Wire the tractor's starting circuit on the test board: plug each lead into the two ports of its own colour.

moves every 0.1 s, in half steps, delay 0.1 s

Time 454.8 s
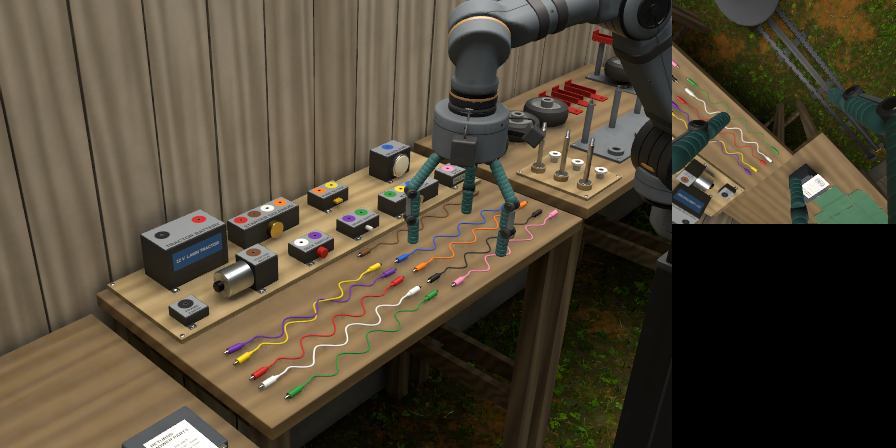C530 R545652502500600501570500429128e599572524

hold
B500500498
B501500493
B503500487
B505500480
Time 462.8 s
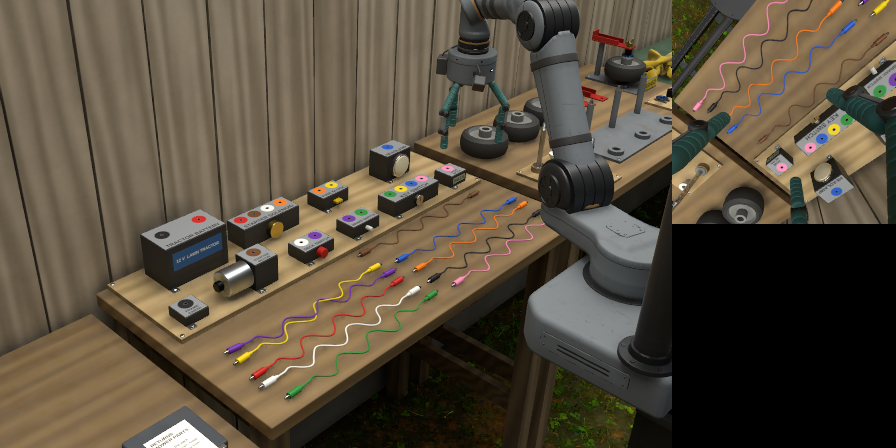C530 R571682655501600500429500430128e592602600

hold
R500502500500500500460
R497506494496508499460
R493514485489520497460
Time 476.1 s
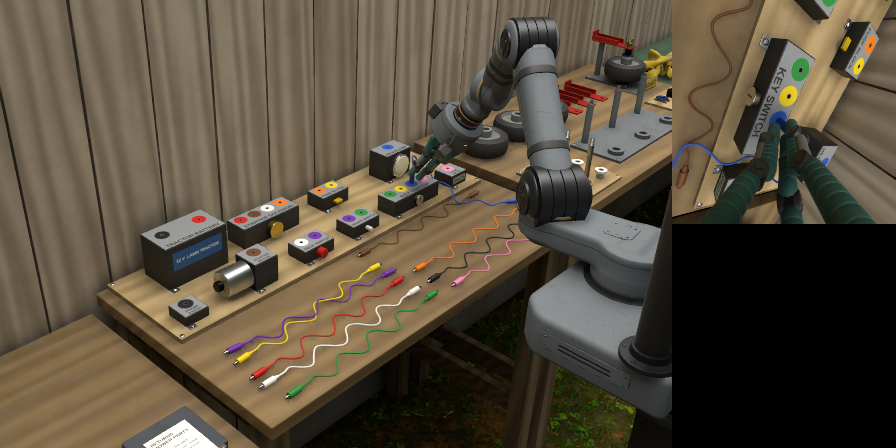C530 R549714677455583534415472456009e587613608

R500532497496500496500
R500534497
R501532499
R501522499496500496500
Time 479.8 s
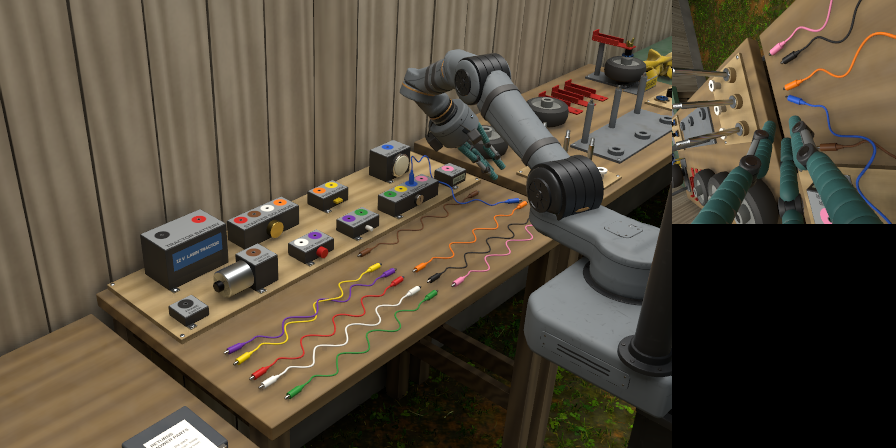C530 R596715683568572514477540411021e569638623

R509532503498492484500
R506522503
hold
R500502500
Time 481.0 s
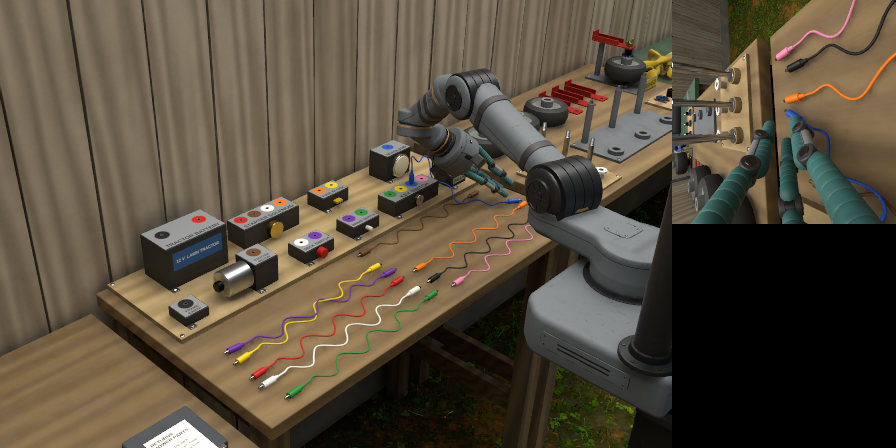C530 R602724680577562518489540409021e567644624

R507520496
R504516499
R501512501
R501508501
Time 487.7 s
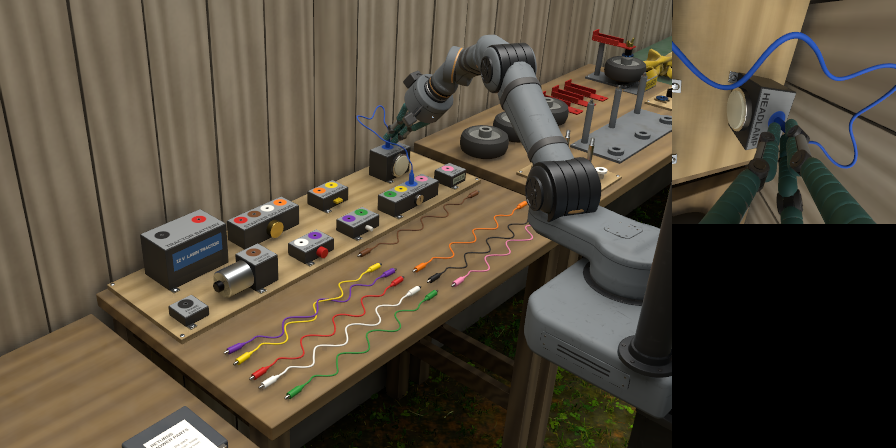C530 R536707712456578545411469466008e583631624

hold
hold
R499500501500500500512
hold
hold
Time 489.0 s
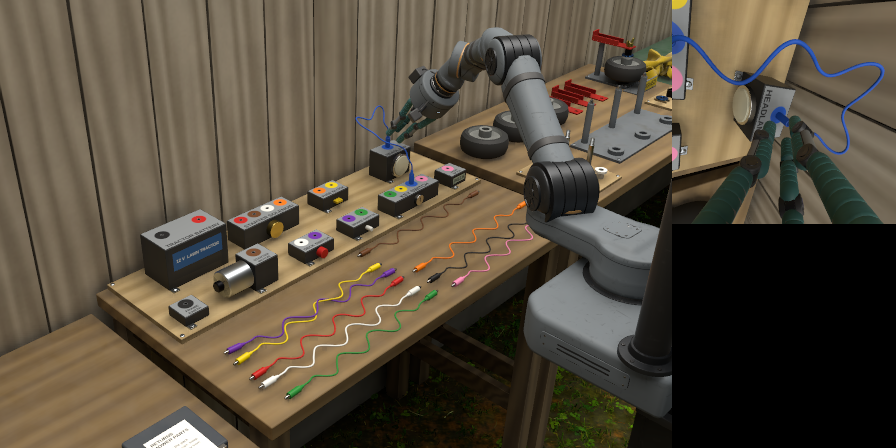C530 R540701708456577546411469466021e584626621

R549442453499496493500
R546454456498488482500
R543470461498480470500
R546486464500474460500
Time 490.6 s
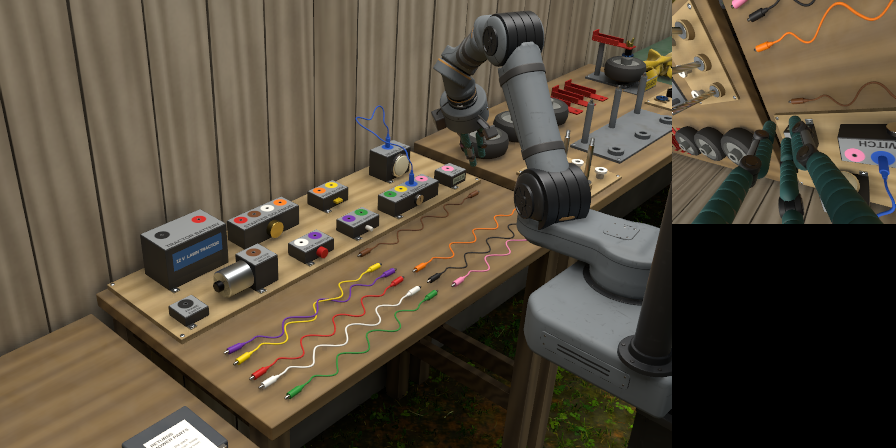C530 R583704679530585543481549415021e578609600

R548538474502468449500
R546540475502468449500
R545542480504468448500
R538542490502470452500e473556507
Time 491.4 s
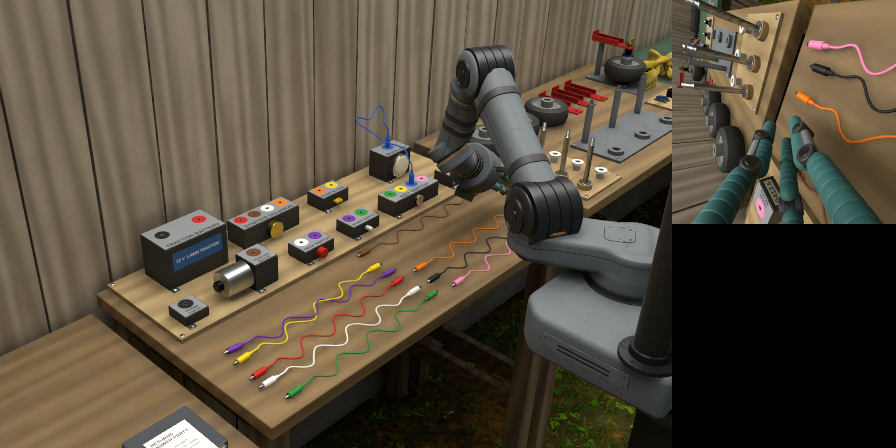C530 R599720673554557563546542422021e568625601

R503508506500498500500
hold
hold
hold
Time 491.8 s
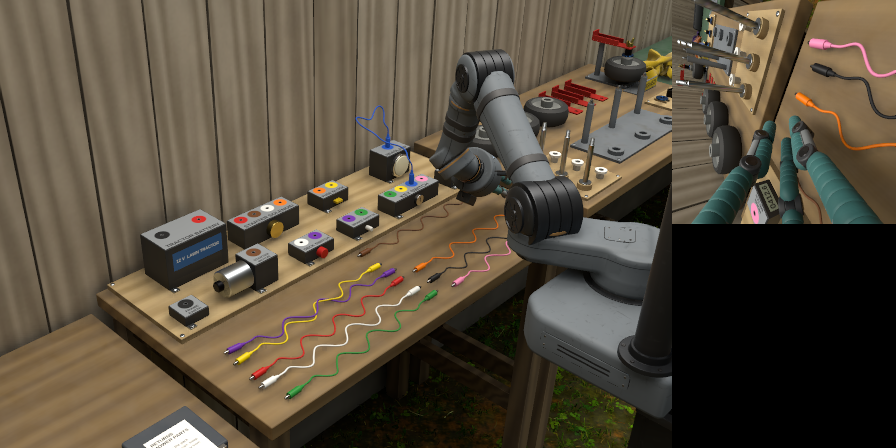C530 R600722674554556563547542423021e568627603

R508504497500502500500
R520506491500506500500
R531510486500508500500
R537514483500508500500
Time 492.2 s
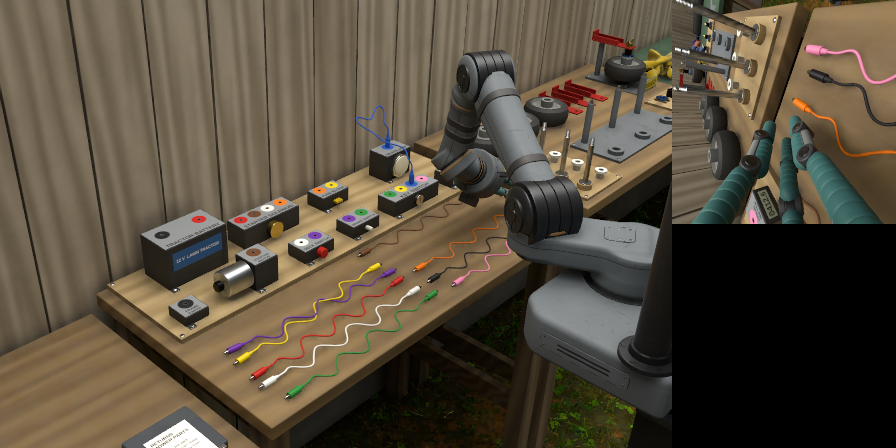C530 R603723673555556562545542421021e568628603

R532520487500508500500
R523522491500506500500
R511520497
R506518500
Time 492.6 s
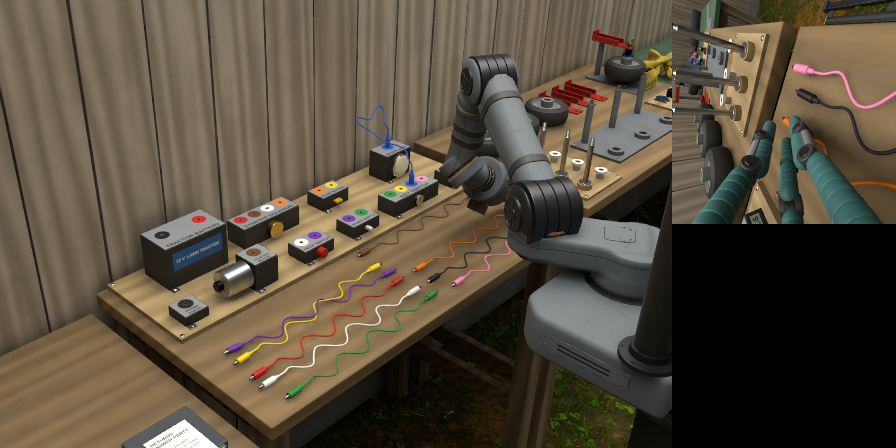C530 R609727670558556559541542419021e571630606

R501512501
R501508501
hold
hold
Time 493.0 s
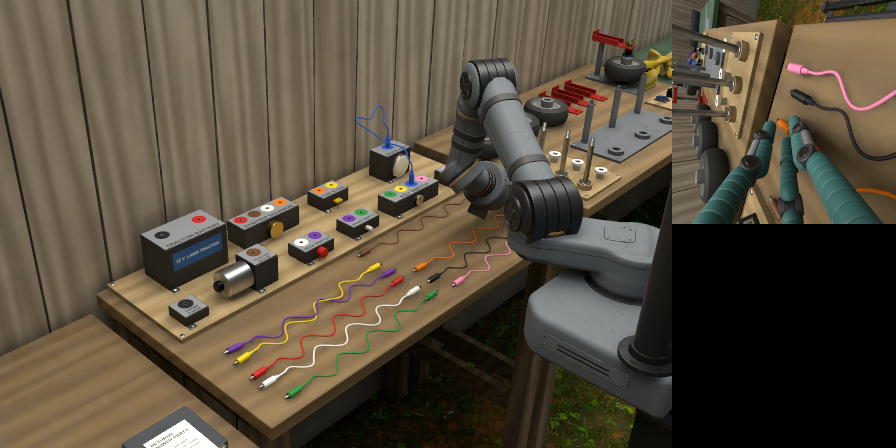C530 R609729671558556559541542419020e571632607

R500502500
hold
R500504500
R500508500
R499508501500500500479
hold
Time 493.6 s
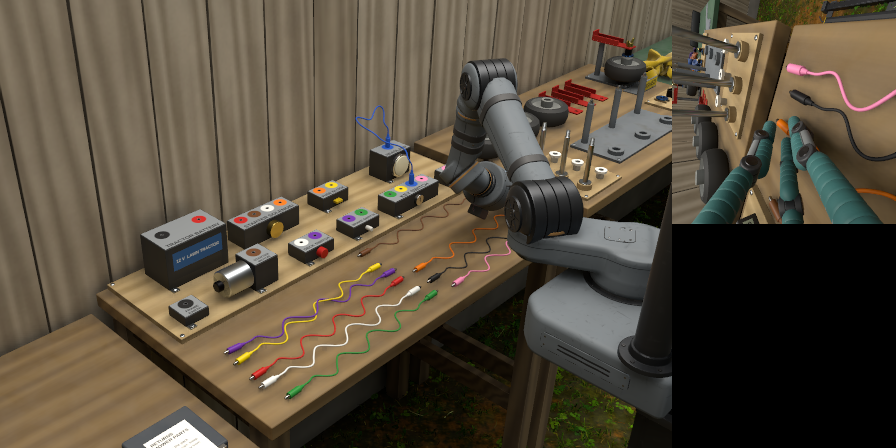C530 R609730670558556559541542419020e571633607

R500508503
hold
hold
hold
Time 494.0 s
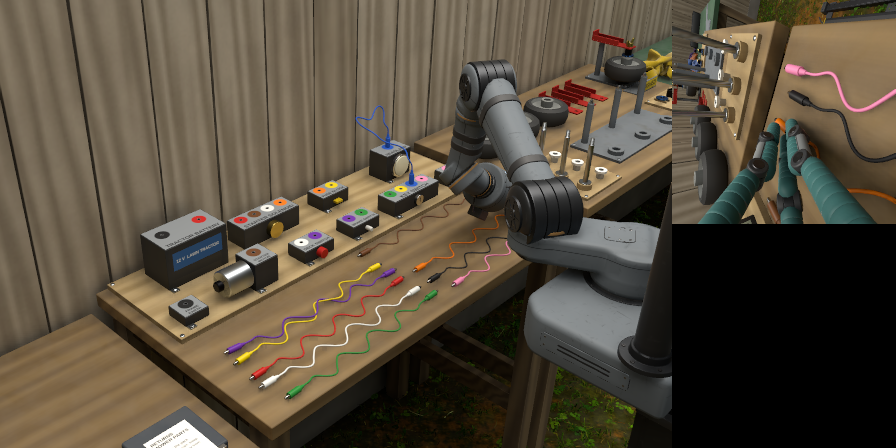C530 R609730670559556559541542419009e570633608

hold
hold
R497494503
R499480501499500501500
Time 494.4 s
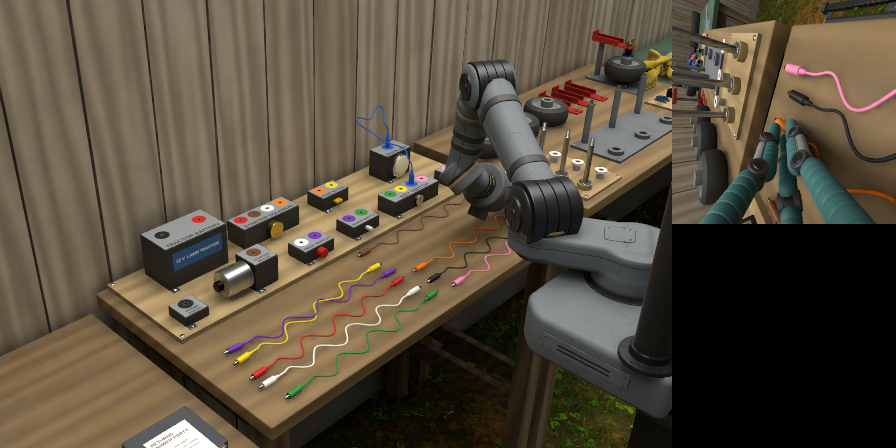C530 R609730670559556559541542419009e571633608

R499460501499504507500
R493442501497508514500
R469424500496514524500
R439412499496520533500
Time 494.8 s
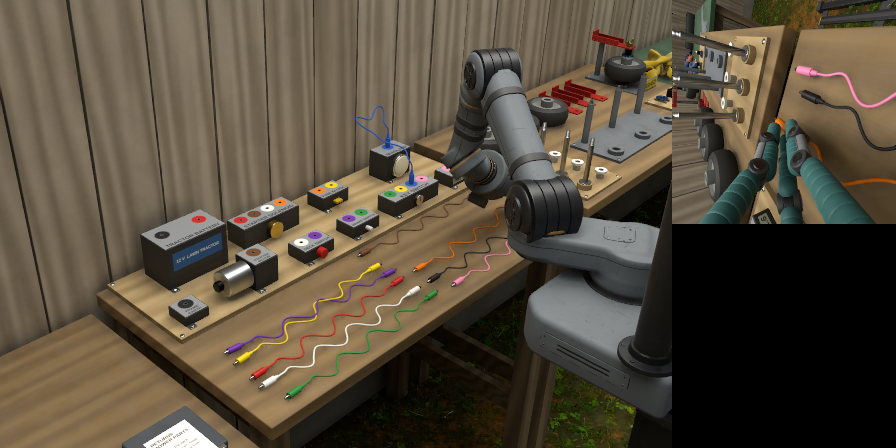C530 R608722671557559557537543418009e572625604

R414414499495522537500
R401422498495524540500
R398428498495524540500
R397430497493522541500
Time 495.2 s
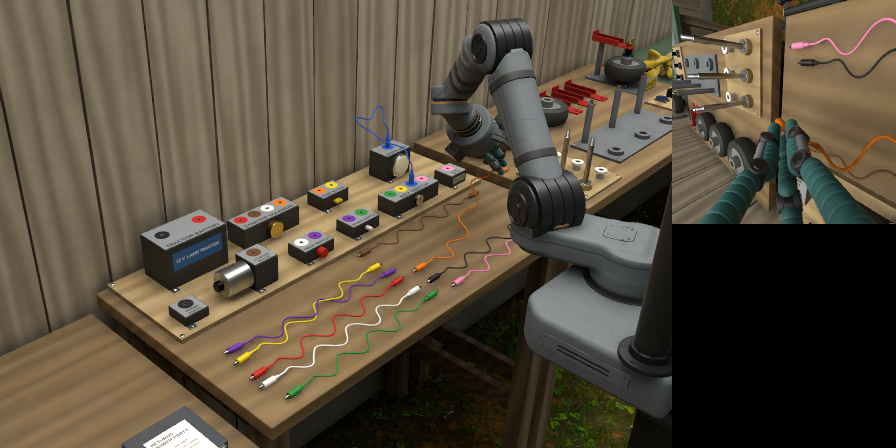C530 R592704670548575546511547412009e572610595

R397430497493522541500
R397430497493522541500
R398432495493522541500
R401434495493522541500
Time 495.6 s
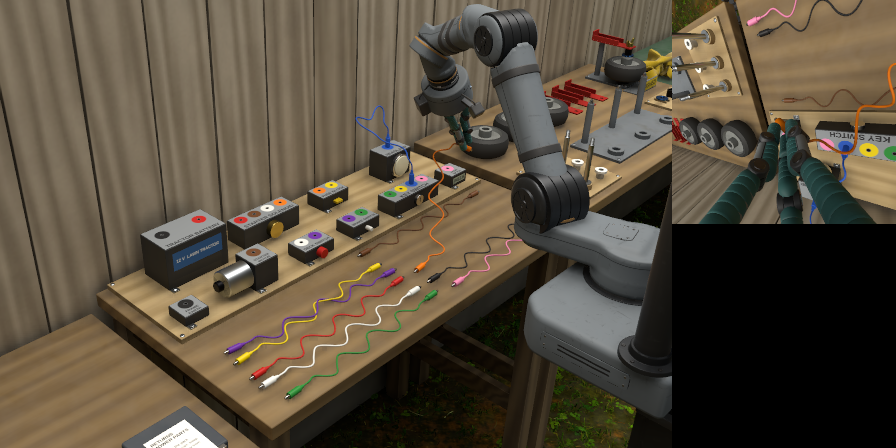C530 R570688670531588536482542411009e573606593

R400442494495522540500
R397452494495522540500
R391468494495522540500
R391490494493524541500
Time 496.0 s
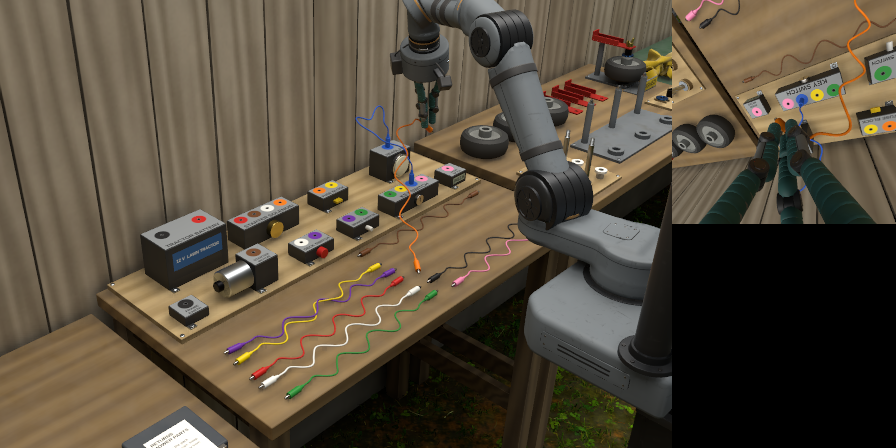C530 R549675669509595529456530415009e571608596

R395520493495524542500
R402544494495522542500
R411562494495524540500
R417576497495524540500
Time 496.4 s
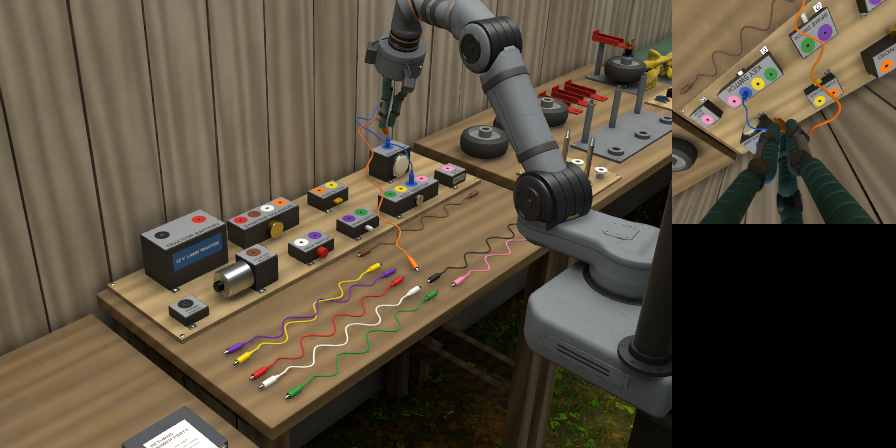C530 R526678667485596525436510424009e568611598

R419582494495524542500
R424582495495524542500e482524490
R431576496496522538500e479530496
R438572501497520531500
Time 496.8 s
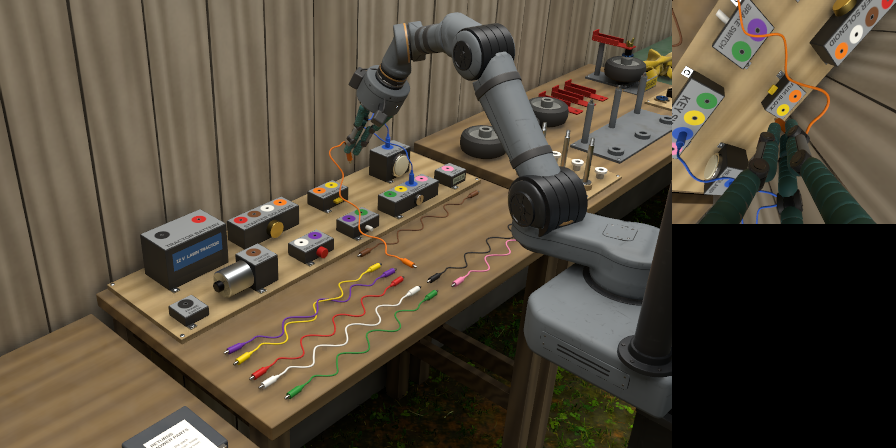C530 R509695666461589526424485436008e564615597

R452556509497514520500
R466540514499508510500
R475524514
R482516513
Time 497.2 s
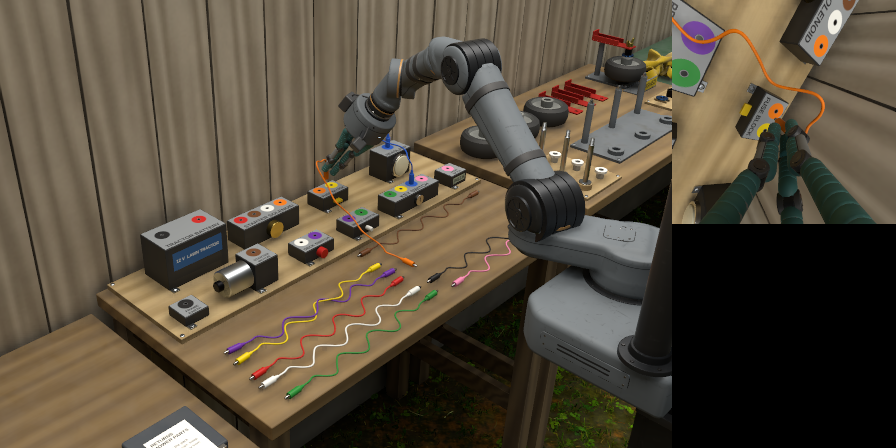C530 R498707668451582529421472445008e560622599

hold
R499504501
hold
hold
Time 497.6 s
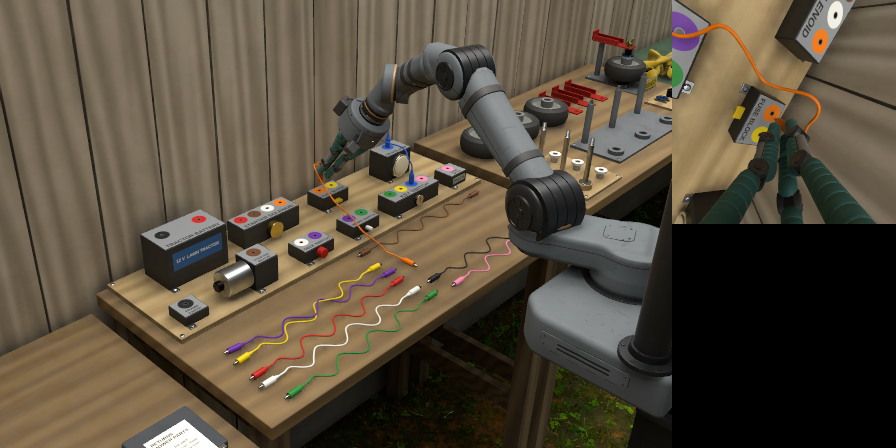C530 R495709670450582529421472445008e558625601

R497508500
R496516501
R496516501
R497512500
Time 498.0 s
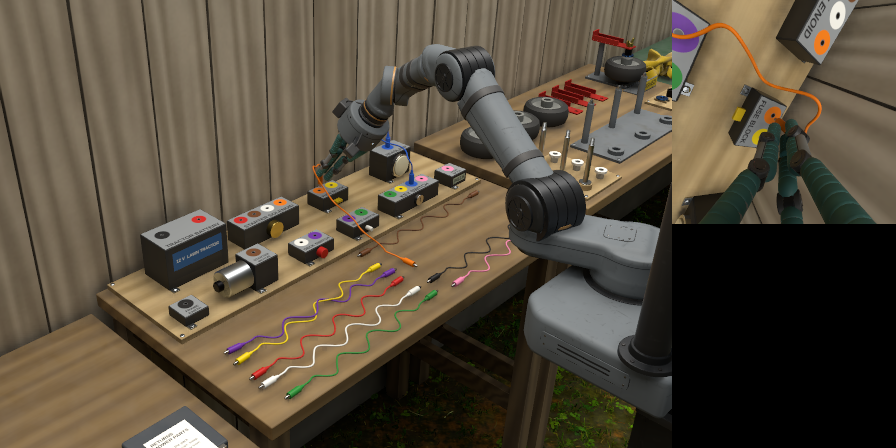C530 R495711670451582529421472445008e558626601

R500510500
R501510501
R500514500
R500518500
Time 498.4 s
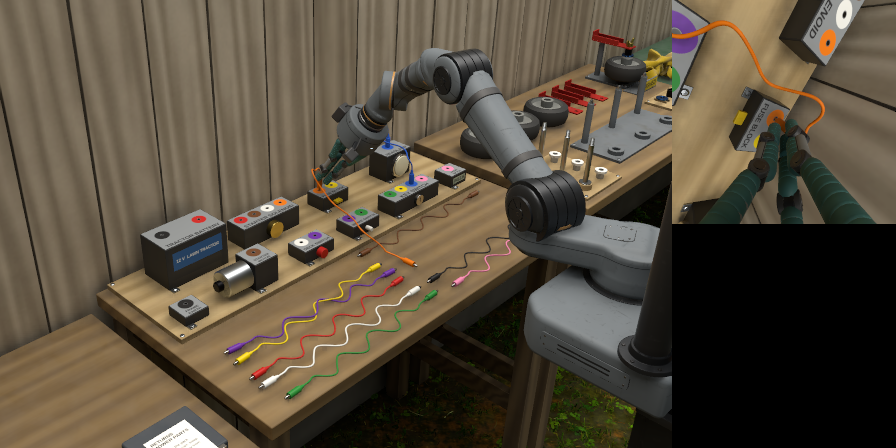C530 R495713670450582529421472445008e557627602

R501524499
R501528499
R501534499497500497500
R500538497
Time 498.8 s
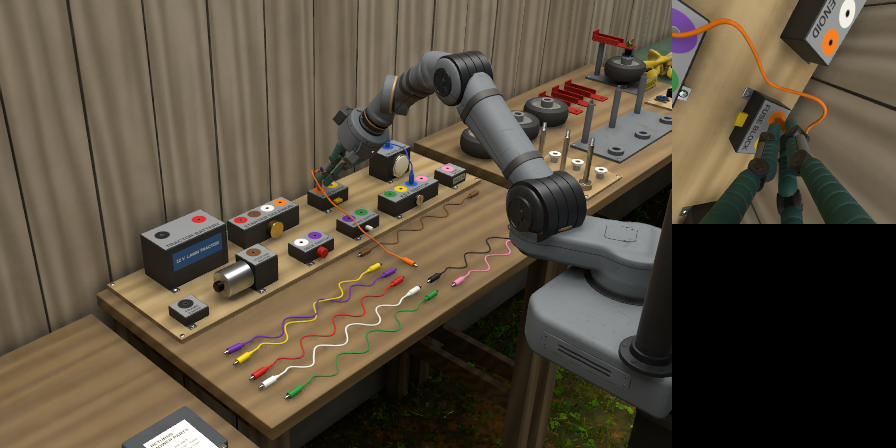C530 R495714670449581530422471445008e557628602

R501532496
R501530496
R500520497
R500508497
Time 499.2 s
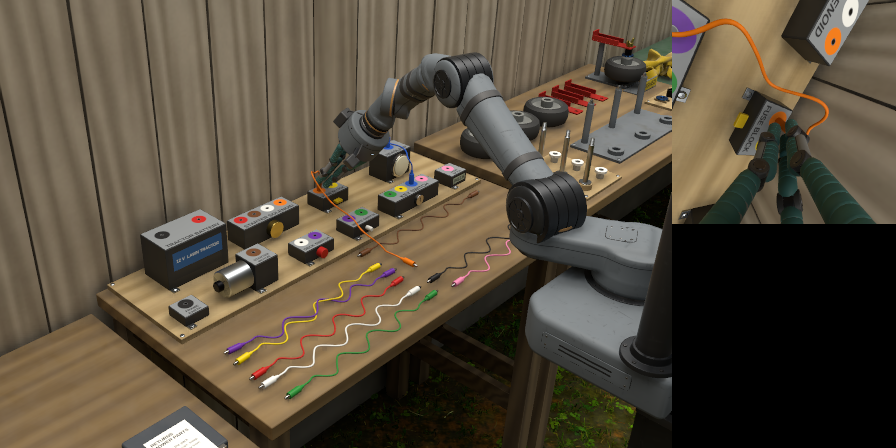C530 R494715670449580531422471445008e557629602

R499502499
R499496499
R499494499
hold
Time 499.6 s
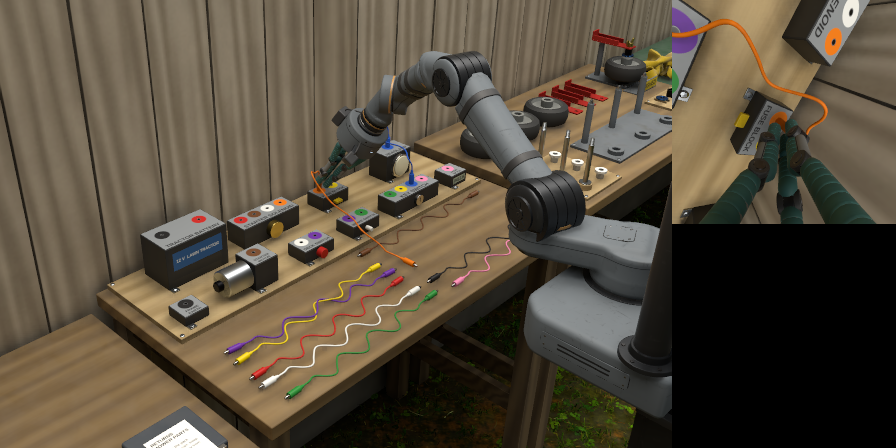C530 R495715670451582529421472445008e557628602

hold
hold
hold
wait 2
R500500500500500500515
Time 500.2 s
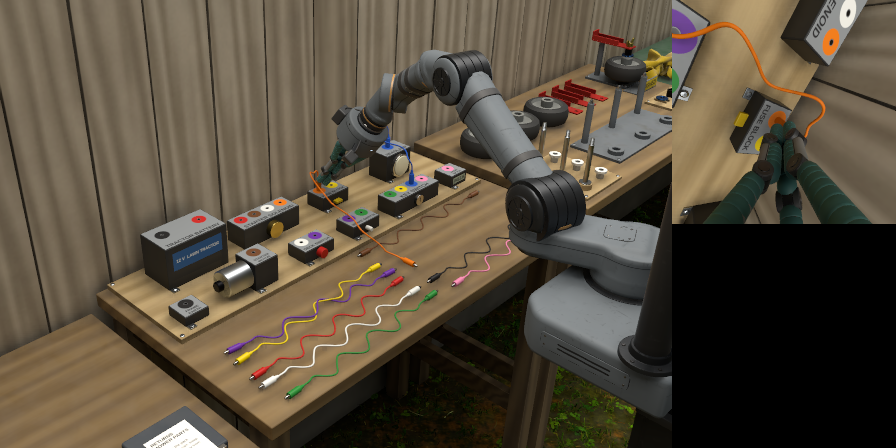C530 R494714670451582529421472445002e557628602

hold
hold
hold
hold
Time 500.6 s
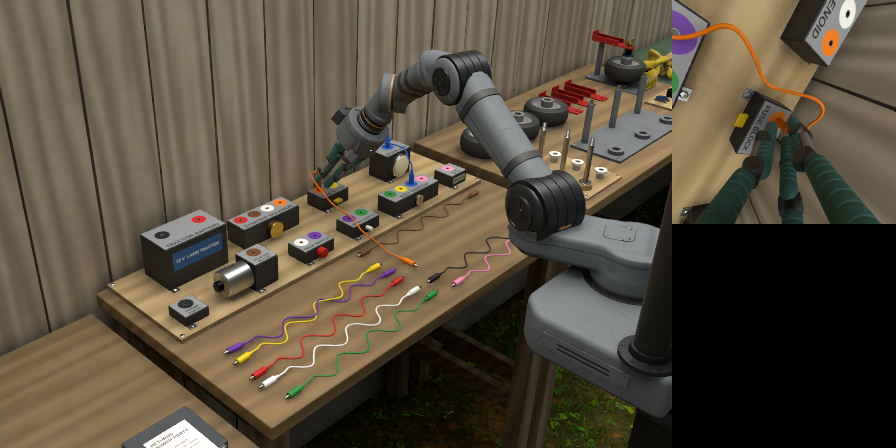C530 R494714670451582529421472445020e557628602

hold
R504498499
R513488493
R522474486
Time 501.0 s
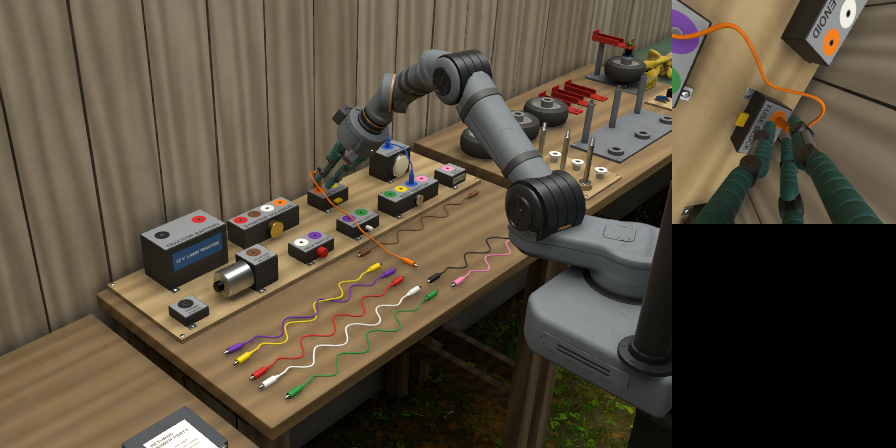C530 R495714670451582529421472445021e557627602

R535462478497500497500
R542460471491502489500
R548466460483504478500
R555480447474506466500
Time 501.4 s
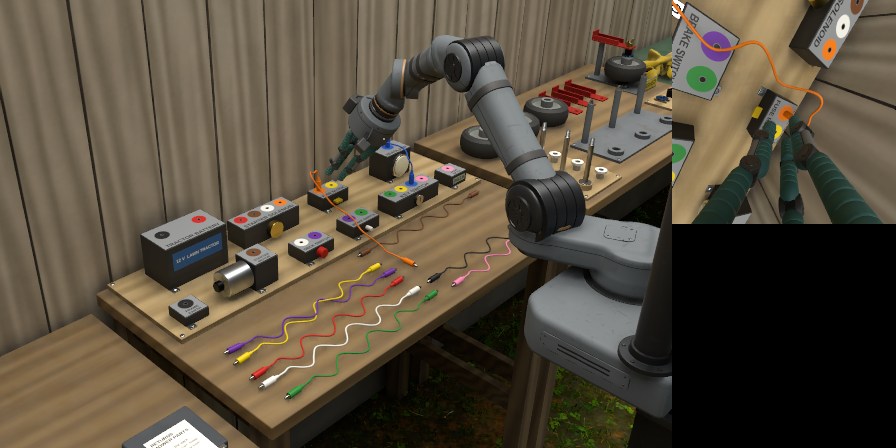C530 R503706664455585526419474447021e561620598

R564496434468510458500
R570510426464512454500
R570518423463512452500
R570522423464512451500
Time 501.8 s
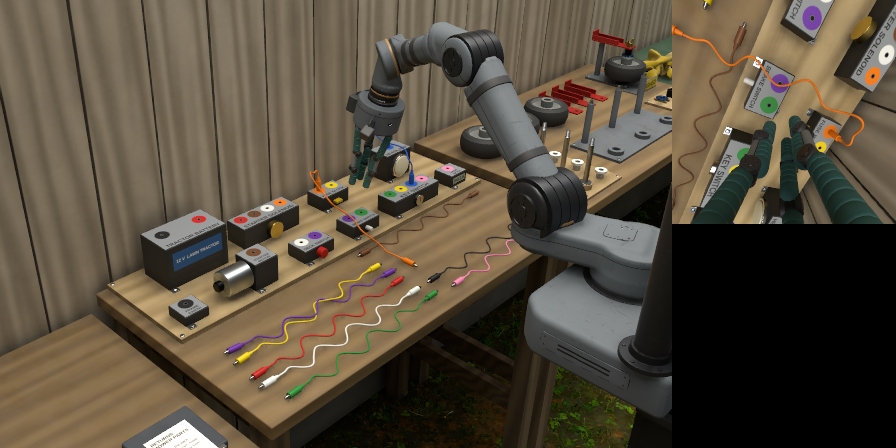C530 R517705649484599507410488458021e560617596

R566526422464512451500
R564528420463512452500
R564534423463510452500
R559538432466510455500
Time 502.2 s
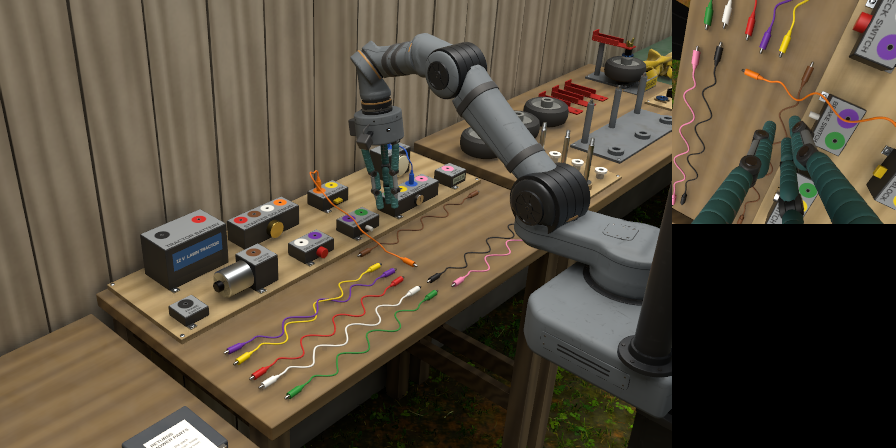C530 R531710633518596480407510466021e554624601

R543542447471510461500
R528544466478506471500
R517538480487502485500
R511526489494502494500
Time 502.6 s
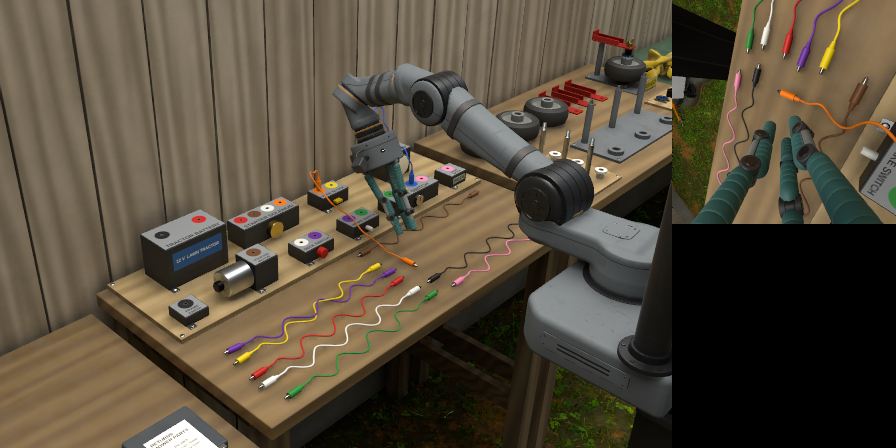C530 R539719623539584462410528467021e548640608

R506512494
hold
hold
hold
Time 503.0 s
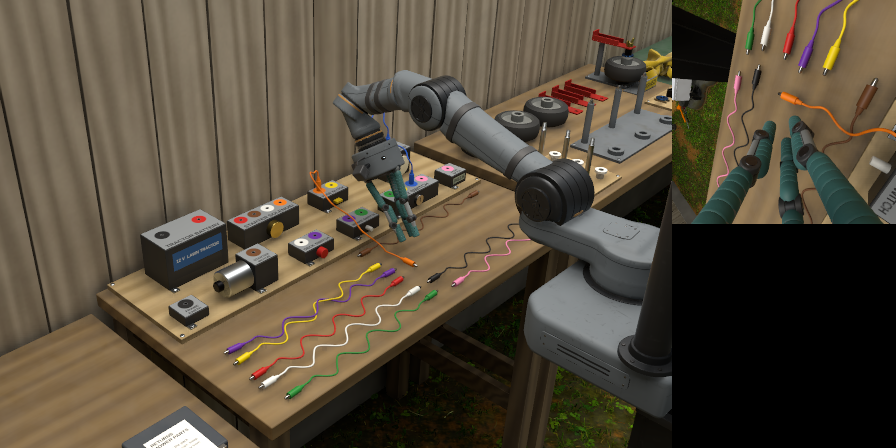C530 R540722622540583460410528468021e548643609

R497504492499500499500
R493508482496500496500
R487512470491500492500
R487516468490500490500
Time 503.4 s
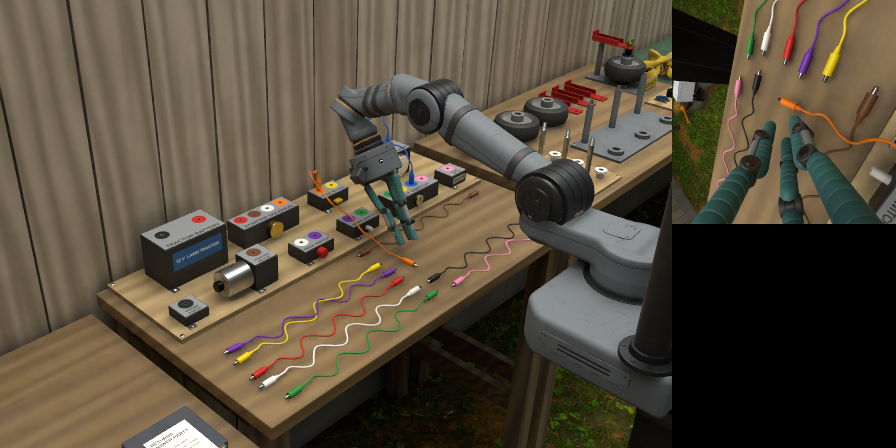C530 R539723619542581459410529467021e547644609

R490522470491500492500
R494524477494500494500
R497522489497500497500
R499516496499500499500
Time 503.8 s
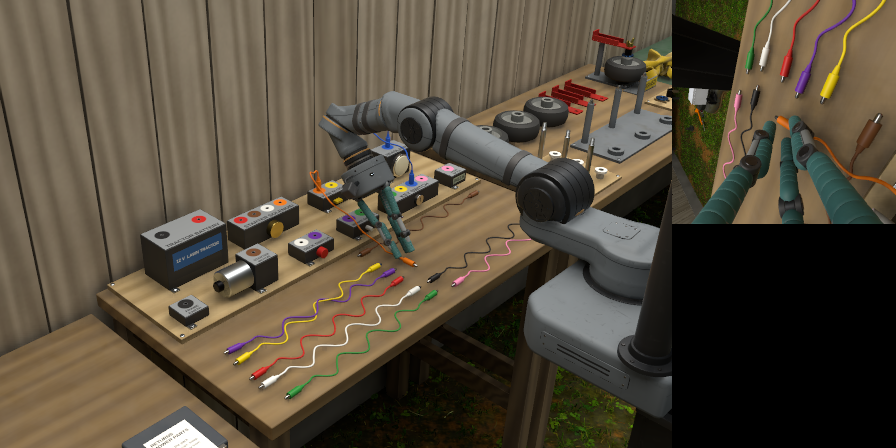C530 R537727614546576454412533465021e543653608

R503512500
R503510500
hold
hold
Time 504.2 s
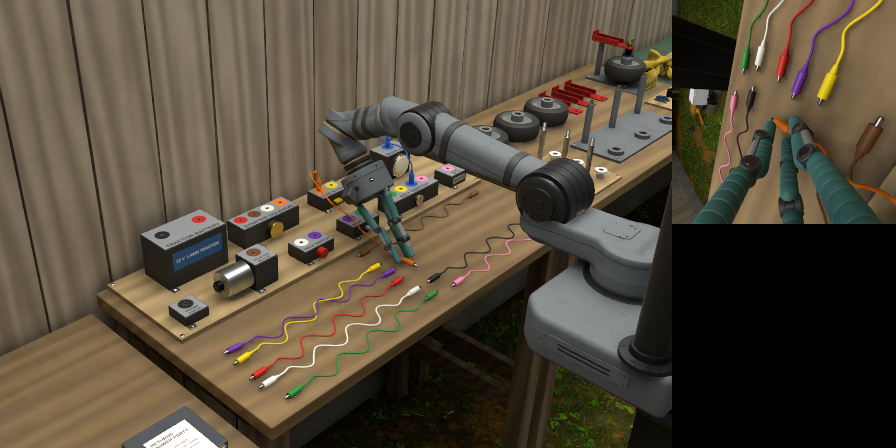C530 R537729613547576454412533465021e543655608

R499506499
R499508499500500500490
R500508500500500500490
R500508500500500500490
R501506501500500500483
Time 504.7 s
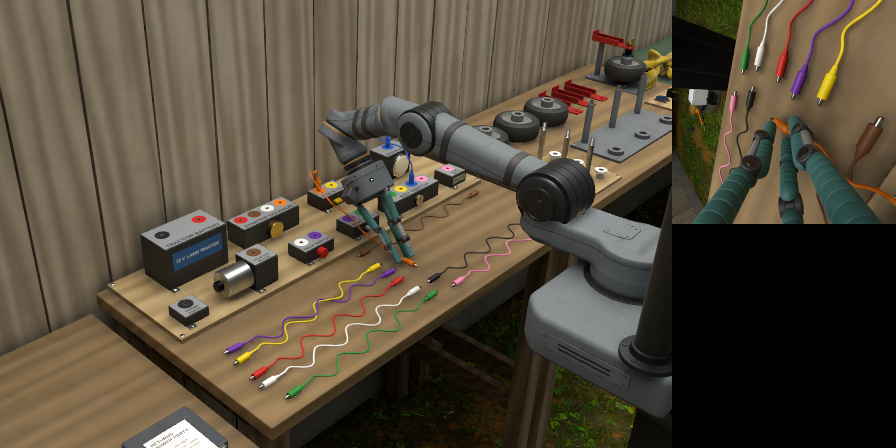C530 R537730613546576454412533465017e543656608

R503504500
hold
hold
hold
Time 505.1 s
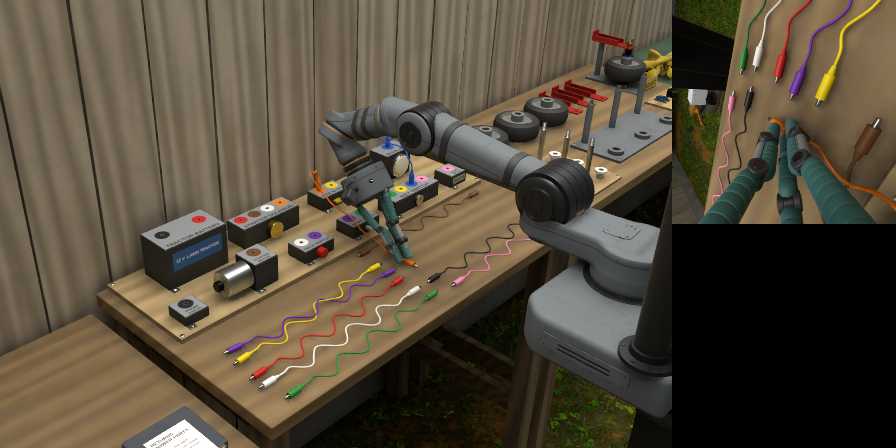C530 R537730613546576454412533465009e543655608

hold
hold
R501492501
R501478501
R499456501509500506500
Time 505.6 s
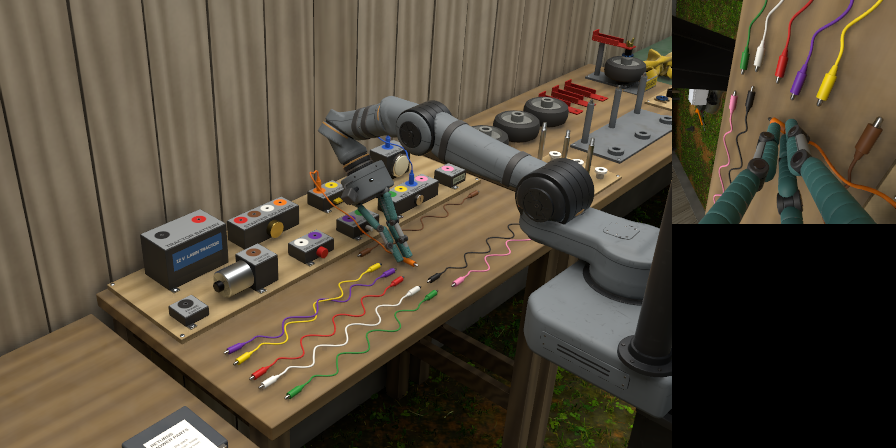C530 R537729613546576454412533465009e543655608

R494442503517502514500
R470434513530506524500
R442436530540506531500
R424450540544506532500e511418432
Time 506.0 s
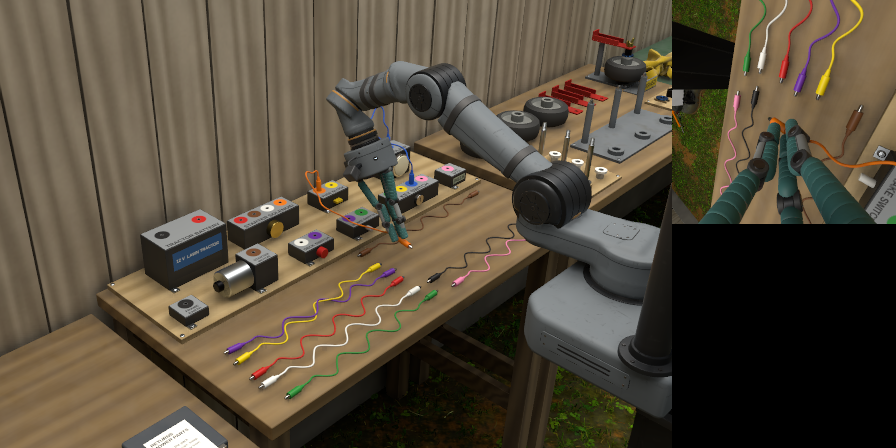C530 R533716616534588467407526473009e546635602

R417464545546508533500
R414472545547508535500
R416476546547508535500
R417478545548508536500
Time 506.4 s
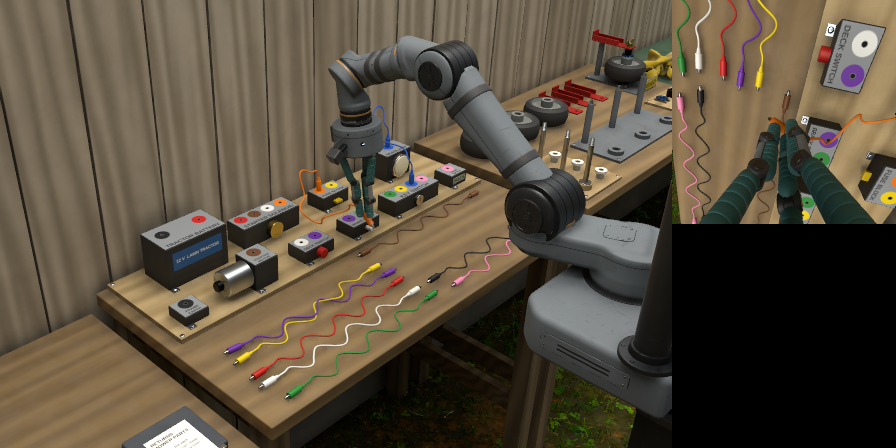C530 R515709625509600498402509484009e548619588

R418480543548506536500
R417482542548506536500
R418484540547508535500
R418486540547508535500
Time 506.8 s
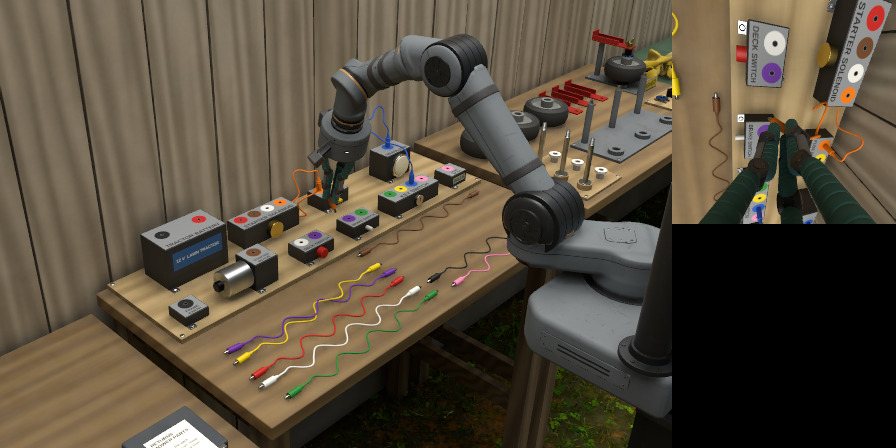C530 R497705635484593533401486489009e549612575

R421490538546506533500
R425496533543506531500
R435500529538506526500
R451506527527504518500
